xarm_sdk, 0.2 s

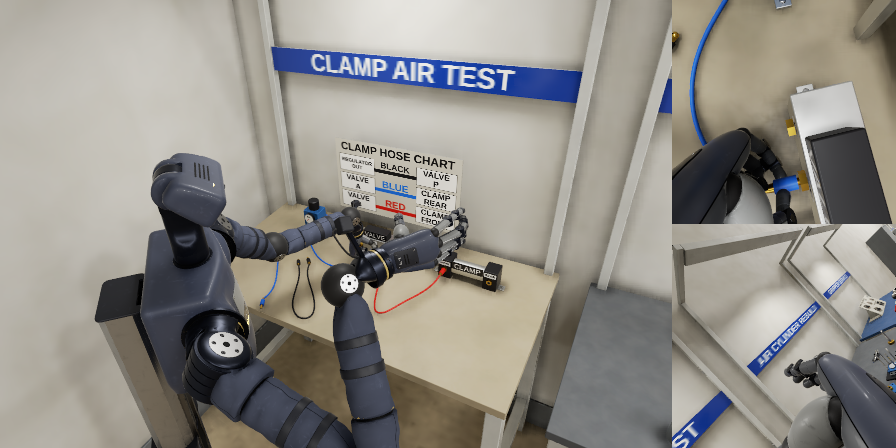R 498 -157 649, 59 81 -3, 79 -57 20, 96, tips 15 -12 123, 21 106 124, 4 106 125, -13 107 122, -28 104 102. L 605 563 32, 72 -14 -68, 58 -42 70, 2, tips 15 -35 106, 18 -58 108, 7 -46 62, -10 -43 56, -22 -42 51. Base. Camera 172 -874 1150, 17 82 -54, 96 -25 -8
right.set_servo_cartesian([498.2, -157.0, 648.9, 97.7, -78.3, 136.3])
right.set_gripper_position(850)
right.move_thumb(14.9, -12.0, 123.1)
right.move_index(21.1, 105.6, 124.2)
right.move_middle(3.9, 106.2, 125.3)
right.move_ring(-12.5, 106.7, 121.6)
right.move_little(-28.1, 104.4, 102.2)
left.set_servo_cartesian([604.5, 563.5, 32.4, 133.9, -12.8, 67.2])
left.set_gripper_position(18)
left.move_thumb(15.4, -34.6, 105.6)
left.move_index(18.3, -57.7, 108.3)
left.move_middle(6.6, -45.6, 62.2)
left.move_ring(-10.0, -43.2, 55.8)
left.move_little(-22.1, -42.3, 50.8)
base.move(0.0, 0.0, 0.0)

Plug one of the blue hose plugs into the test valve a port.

right.set_servo_cartesian([500.4, -155.7, 648.3, 98.2, -78.3, 135.8])
left.set_servo_cartesian([611.1, 568.0, 36.0, 133.3, -13.2, 66.9])
left.set_gripper_position(0)
left.move_thumb(19.4, -49.4, 97.6)
left.move_index(22.3, -40.4, 97.3)
left.move_middle(6.6, -45.6, 62.1)
left.move_ring(-10.1, -43.3, 55.7)
left.move_little(-21.8, -42.4, 50.8)
